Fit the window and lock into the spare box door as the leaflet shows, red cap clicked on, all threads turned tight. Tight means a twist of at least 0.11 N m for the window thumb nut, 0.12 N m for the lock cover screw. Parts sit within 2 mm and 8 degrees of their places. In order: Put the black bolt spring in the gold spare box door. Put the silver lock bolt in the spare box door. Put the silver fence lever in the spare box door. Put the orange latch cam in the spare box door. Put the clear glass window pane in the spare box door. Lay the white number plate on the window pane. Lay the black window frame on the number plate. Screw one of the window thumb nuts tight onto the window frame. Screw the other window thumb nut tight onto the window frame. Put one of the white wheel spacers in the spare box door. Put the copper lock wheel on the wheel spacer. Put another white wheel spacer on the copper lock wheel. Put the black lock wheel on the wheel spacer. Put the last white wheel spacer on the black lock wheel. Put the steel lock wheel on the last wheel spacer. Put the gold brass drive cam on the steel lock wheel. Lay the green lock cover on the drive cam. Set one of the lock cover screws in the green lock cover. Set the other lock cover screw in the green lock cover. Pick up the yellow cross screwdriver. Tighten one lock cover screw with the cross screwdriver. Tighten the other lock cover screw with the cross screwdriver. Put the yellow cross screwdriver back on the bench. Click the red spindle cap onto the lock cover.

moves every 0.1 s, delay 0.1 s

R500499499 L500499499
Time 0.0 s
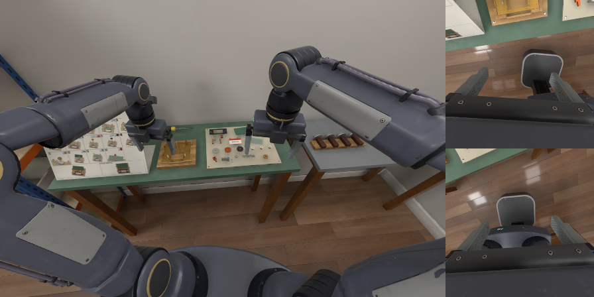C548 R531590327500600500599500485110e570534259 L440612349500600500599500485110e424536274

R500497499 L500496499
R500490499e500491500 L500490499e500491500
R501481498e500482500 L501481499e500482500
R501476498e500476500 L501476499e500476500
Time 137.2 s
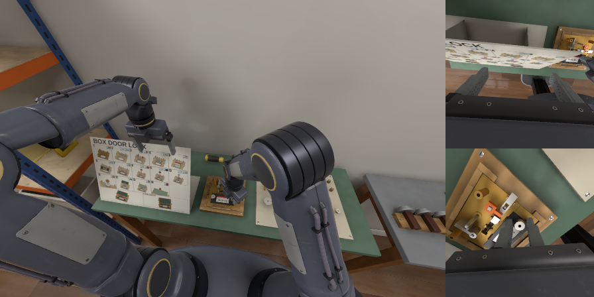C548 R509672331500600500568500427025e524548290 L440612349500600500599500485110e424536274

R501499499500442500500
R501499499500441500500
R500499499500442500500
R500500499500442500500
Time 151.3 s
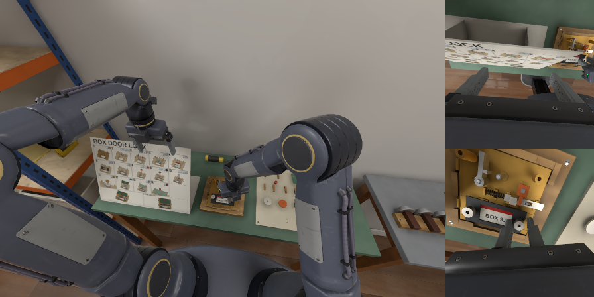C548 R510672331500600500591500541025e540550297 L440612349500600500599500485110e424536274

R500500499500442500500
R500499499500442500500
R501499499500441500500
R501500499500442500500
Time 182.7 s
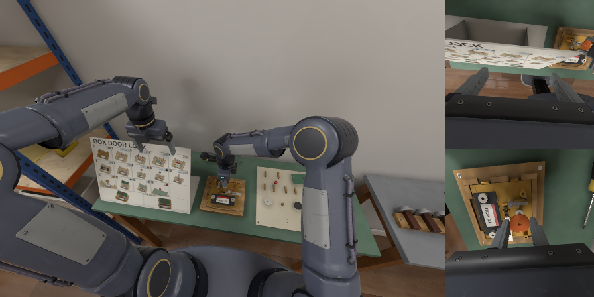C548 R501663349500600500516500599035e545556305 L440612349500600500599500485110e424536274

hold
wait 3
R502499498
hold
hold
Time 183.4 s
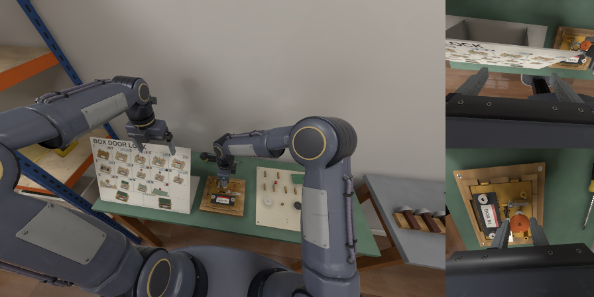C548 R501663349500600500515500599035e545556305 L440612349500600500599500485110e424536274

hold
R501500499
R501501498
R502501498
R501501498
R501501499
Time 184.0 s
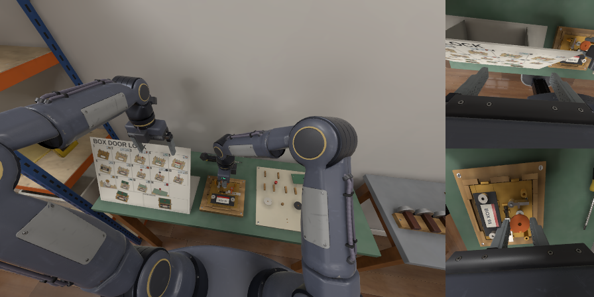C548 R502664348500600500515500599035e545556305 L440612349500600500599500485110e424536274

R500502499
hold
R501500499
hold
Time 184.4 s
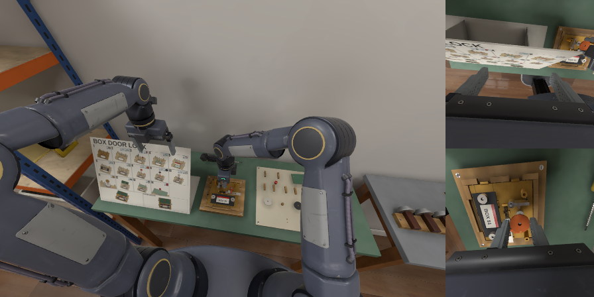C548 R502665348500600500515500599035e545557306 L440612349500600500599500485110e424536274

R501500499
R501502499
R501504499
R501505499
R501505499
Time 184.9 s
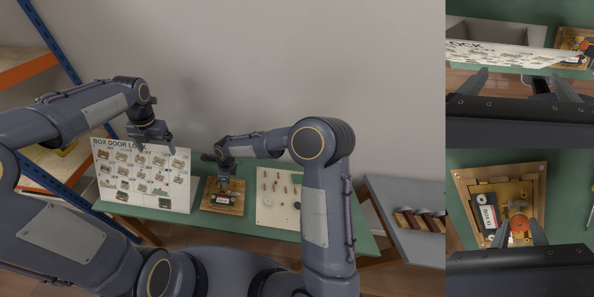C548 R501666348500600500515500599035e545557306 L440612349500600500599500485110e424536274

R501505499
R501505499
R501505499
R501505499
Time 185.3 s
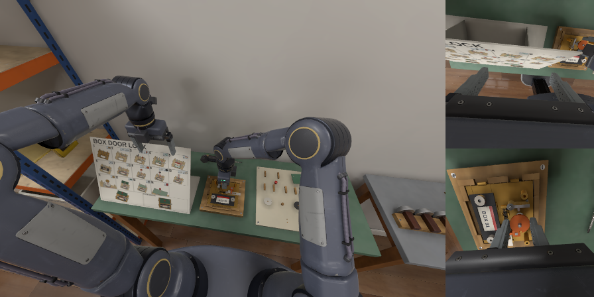C548 R501668348500600500515500599035e544558307 L440612349500600500599500485110e424536274

R501505499
R501505499
R501505499
R501505499
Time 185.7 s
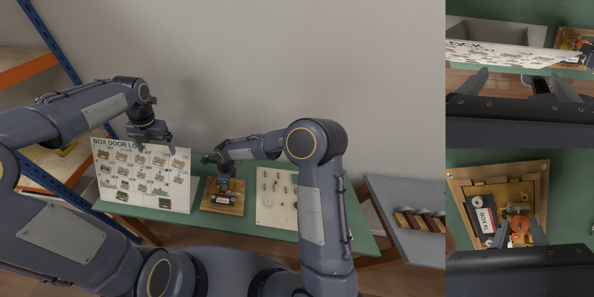C548 R501670348500600500515500599035e544559308 L440612349500600500599500485110e424536274

R501505499
R501505499
R501503499
hold
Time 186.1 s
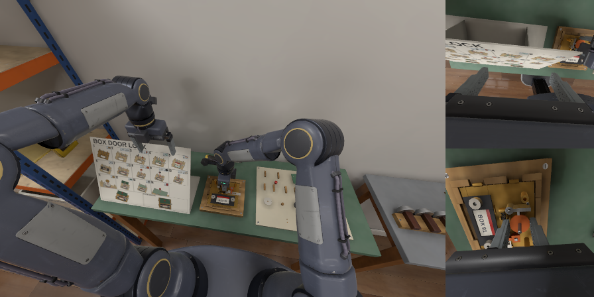C548 R501673348500600500515500599035e543561309 L440612349500600500599500485110e424536274

hold
R501500499501500500510
R501500499500500500506
R501499499500500500500
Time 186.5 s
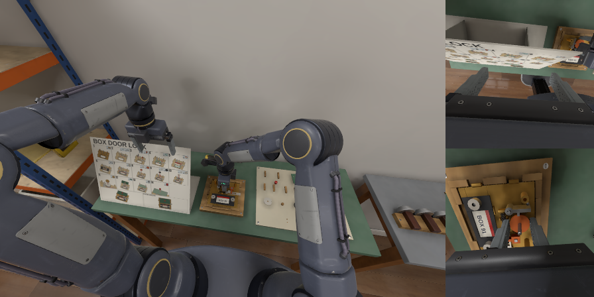C548 R501673348500600500515500599035e543561309 L440612349500600500599500485110e424536274

hold
R501498498
R501491499
R501483499
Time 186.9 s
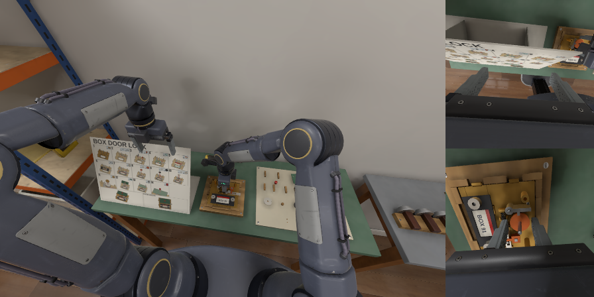C548 R502672348500600500515500599041e543560309 L440612349500600500599500485110e424536274

R504476498500501500500
R510474496500503500486
R525481493500507500500
R540491490500511500500
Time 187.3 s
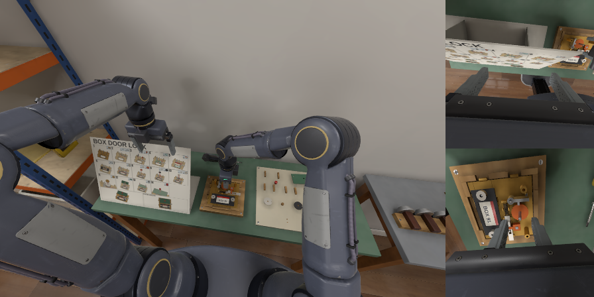C548 R506663347500600500520500598041e548554304 L440612349500600500599500485110e424536274

R551498488500514500500
R554500486500515500500
R557500485500515500500
R556499485500515500500
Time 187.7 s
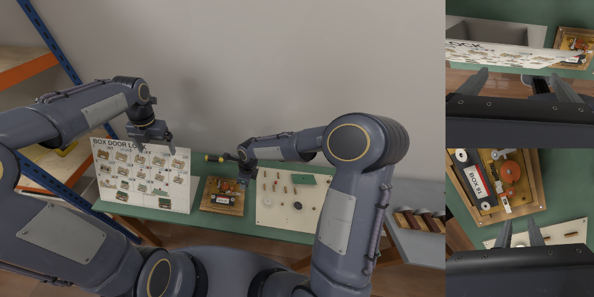C548 R527663342500600500539500592027e560549296 L440612349500600500599500485110e424536274

R556499486500515500500
R556499486500515500500
R555500486500515500500
R556500486500516499500
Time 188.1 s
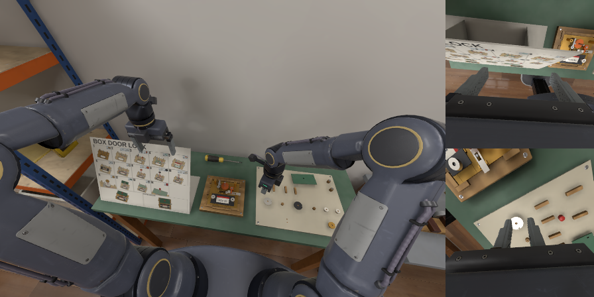C548 R547662337499600500556500583027e568546290 L440612349500600500599500485110e424536274

R555499486500515499500
R555499486500515500500
R554499486500515500500
R556500486500515500500
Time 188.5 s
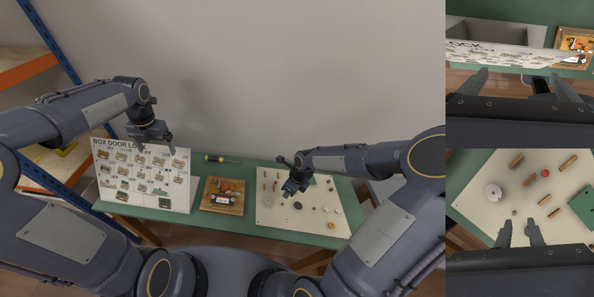C548 R570663331499600501573500569027e577544282 L440612349500600500599500485110e424536274

R555499487500515499500
R556499486500515499500
R554500486500515500500
R553502487500515500500
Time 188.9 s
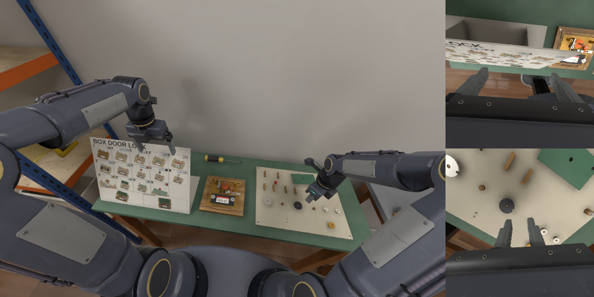C548 R595663325500600501587500549027e586544275 L440612349500600500599500485110e424536274

R546512489500513500500
R536521491500509499500
R521524494500505499500
R508520497
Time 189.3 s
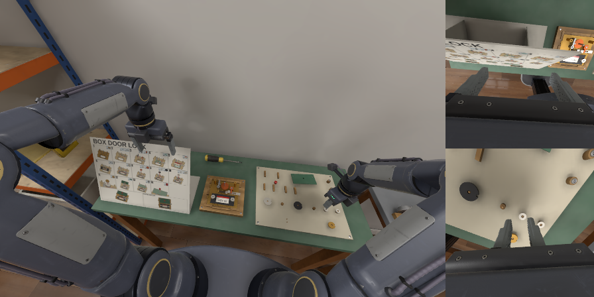C548 R610669322500600500593500537027e591547276 L440612349500600500599500485110e424536275

R501511499500501500500
hold
hold
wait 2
R499499499
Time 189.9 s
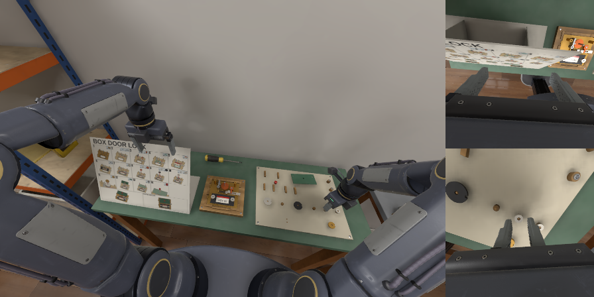C548 R611673321500600500594500535027e593550279 L440612349500600500599500485110e424536274

R498499499
hold
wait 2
R499506499
R500512499
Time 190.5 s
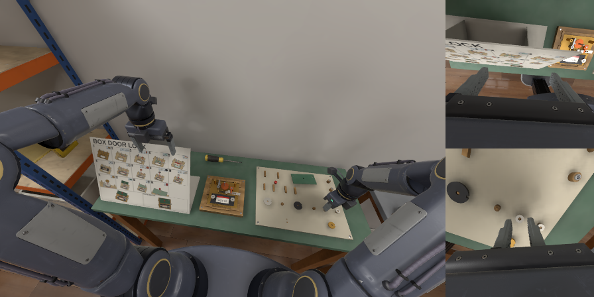C548 R611673321500600500594500535027e593551280 L440612349500600500599500485110e424536274

R500514499
R500511499
R499506499
R500502499
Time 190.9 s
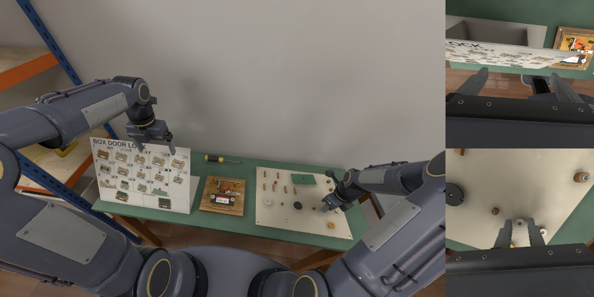C548 R610678321500600500594500535027e594553283 L440612349500600500599500485110e424536274

hold
R500499499500500500482
hold
hold
hold
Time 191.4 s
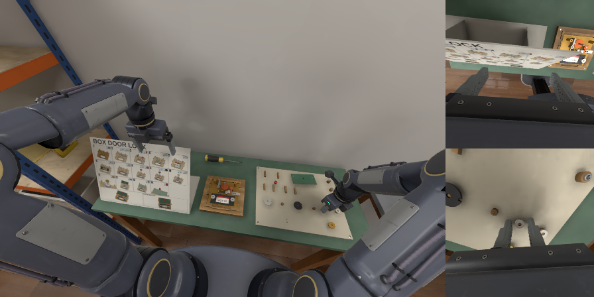C548 R611678321500600500594500535027e594553283 L440612349500600500599500485110e424536274

hold
hold
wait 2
R500492499
R499483499
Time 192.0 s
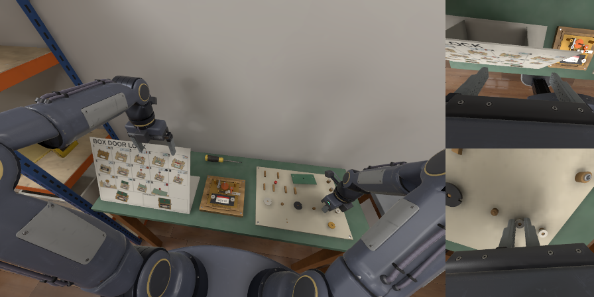C548 R611678321500600500594500535015e594553283 L440612349500600500599500485110e424536274

R496470500500499500500
R491463502500497500500
R478468505500494500500
R464478508500490500500
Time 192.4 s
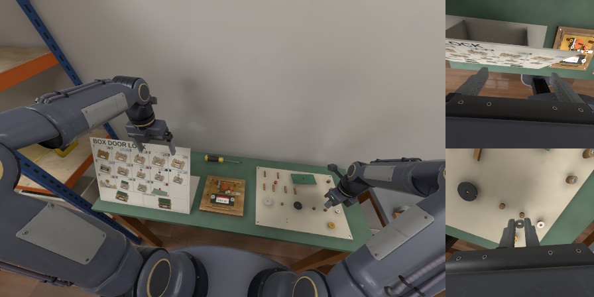C548 R608666322500600500593500538015e591548276 L440612349500600500599500485110e424536275

R452489510500487500500e482491503
R448496511500486500500e482495509
R446500511500485500500
R446500512500485500500
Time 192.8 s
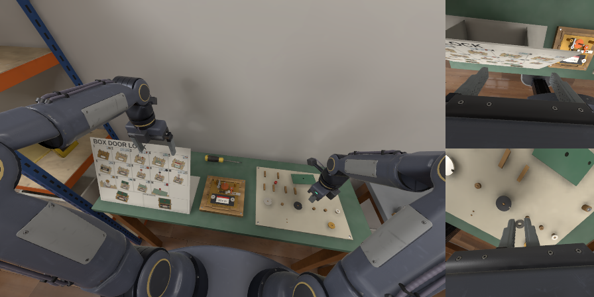C548 R589662327500600500584500554015e584544276 L440612349500600500599500485110e424536275

R447499512500486500500
R446500512500486501500
R445500512500485501500
R446499512500485500500
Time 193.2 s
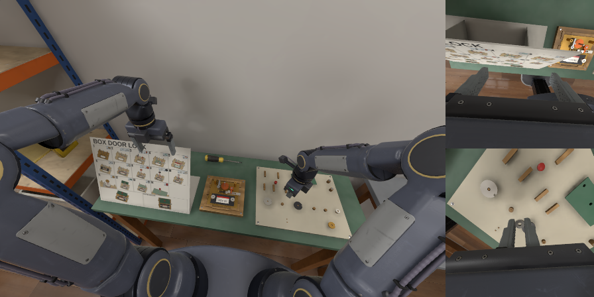C548 R564662333500600500569500572015e576544283 L440612349500600500599500485110e424536274

R445499512500485500500
R447499512500485500500
R446500512500485501500
R446499512501485501500
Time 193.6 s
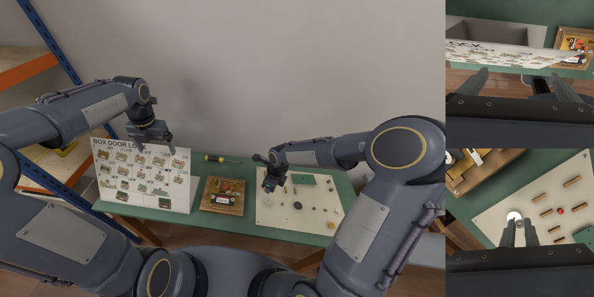C548 R542662339500600500552500585015e566546291 L440612349500600500599500485110e424536274

R446499512501486501500
R447499512500486500500
R446500512500485500500
R448500512500485500500
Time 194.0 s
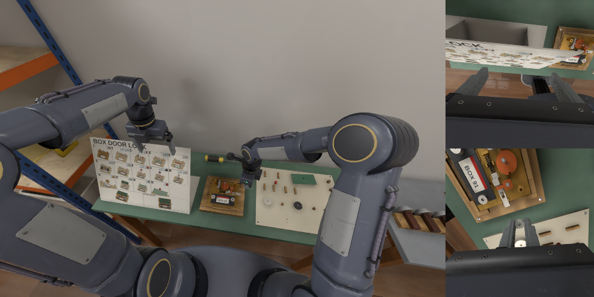C548 R523662343500600500536500593015e558549297 L440612349500600500599500485110e424536274

R451499511501486501500
R458500509501488501500
R473502505500492501500
R485505502500496500500
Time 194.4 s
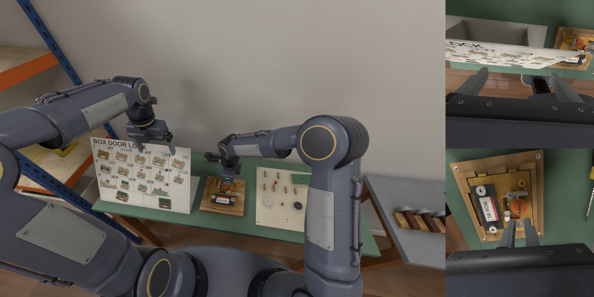C548 R503663348500600500517500599015e546555304 L440612349500600500599500485110e424536274

R495503501
R499501499
hold
hold
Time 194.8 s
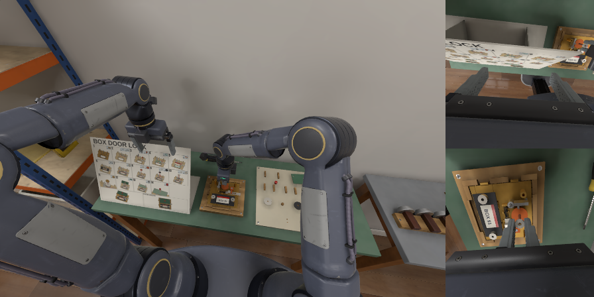C548 R501664349500600500516500599015e545556305 L440612349500600500599500485110e424536274

hold
hold
hold
R502500499
hold
hold
R501499499
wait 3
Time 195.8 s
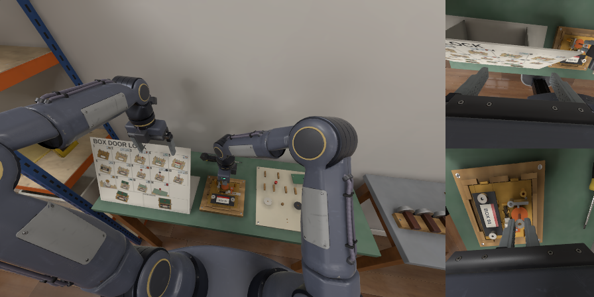C548 R502664349500600500516500599015e545556305 L440612349500600500599500485110e424536274

R500501499
hold
R501501499
R501501499
hold
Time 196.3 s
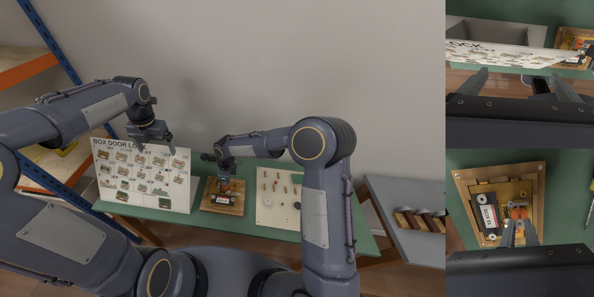C548 R502665349500600500516500599015e545556305 L440612349500600500599500485110e424536274

R501501498
hold
R501500499
R501501500
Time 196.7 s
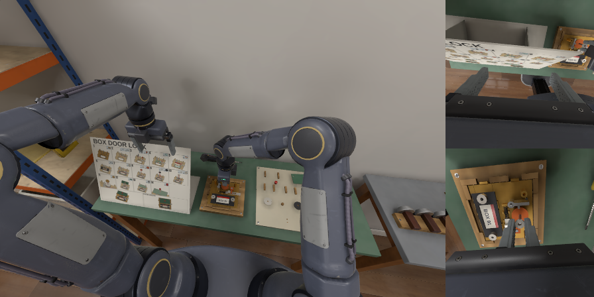C548 R502665348500600500516500599015e545556306 L440612349500600500599500485110e424536274

R501503500
R501505499
R501505499
R501505499
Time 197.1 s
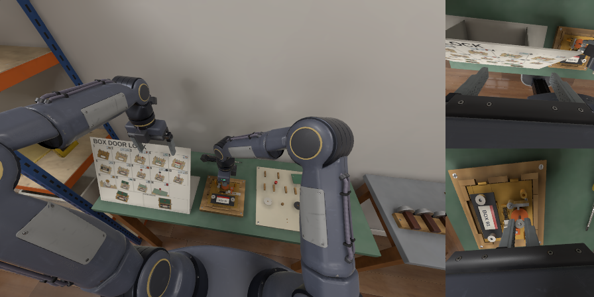C548 R502667349500600500516500599015e544557306 L440612349500600500599500485110e424536274

R501505499
R501506499
R501505499
R501505499
